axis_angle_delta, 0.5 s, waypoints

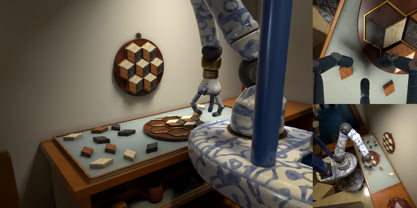R 353 -115 67, 4 0 -100, 100 0 4, 47, tips 0 -32 133, 27 16 133, -27 16 133. Base. Camera -343 622 374, 79 -55 -25, -58 -82 -3

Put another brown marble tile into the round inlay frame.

position: -2.0 -7.0 -1.6; rotation: -0.06 0.80 0.60 2.5; gripper: 4.7; thumb: 0.0 0.1 0.0; index: 0.0 0.0 0.0; middle: 0.1 0.1 0.0
base: 0.0 0.0 0.0
